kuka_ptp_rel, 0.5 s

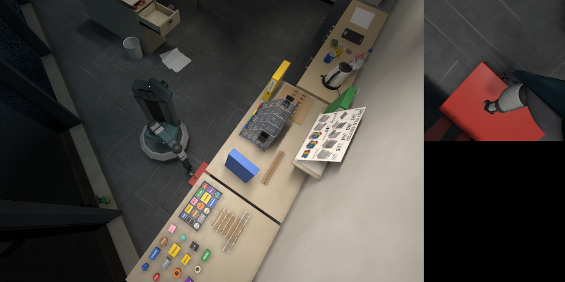R joints -58 77 97 -18 170, 355 458 112, 37 80 -48, -13 -47 -88, 84, tips 22 39 123, 25 135 106, 4 142 112. Torso joints 135. Base. Camera 732 667 2286, -36 -5 -93, -22 98 3

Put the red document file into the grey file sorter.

PTP_REL {A1 0.07, A2 0.15, A3 0.17, A4 -0.67, A5 -0.06}
GRIP(60.4)
SET_thumb({thumb_x 0.0, thumb_y -1.1, thumb_z 0.0})
SET_index({index_x -1.8, index_y -8.5, index_z 6.8})
SET_middle({middle_x 0.0, middle_y -16.9, middle_z 10.2})
